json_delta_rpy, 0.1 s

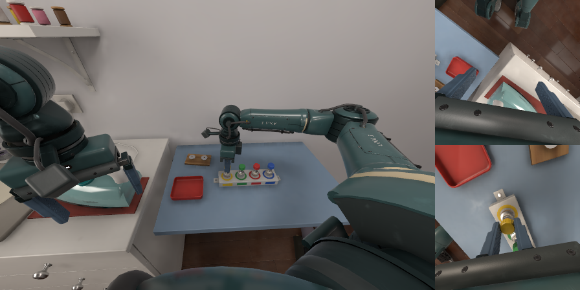R 437 -265 86, 0 0 -100, 81 -59 0, 25. L 343 75 247, 0 0 -100, 0 100 0, 110. Base. Camera 106 -41 494, 70 -38 -61, -48 -88 0

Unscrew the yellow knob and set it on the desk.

{"right": {"rotation": {"roll": 0.0, "pitch": 0.1, "yaw": 11.3}, "grip": 0.15}}
